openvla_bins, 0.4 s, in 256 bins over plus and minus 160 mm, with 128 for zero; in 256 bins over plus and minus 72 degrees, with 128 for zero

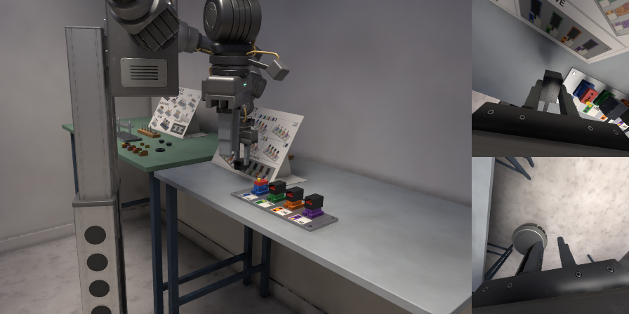R -12 -18 688, -3 96 26, -28 25 -93, 28. L 22 14 1492, -2 96 26, 79 18 -59, 32. Base. Camera 503, 2 -97 -26

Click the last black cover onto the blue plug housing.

128 128 128 128 128 128 66 167 140 79 128 144 132 0 128 128 128
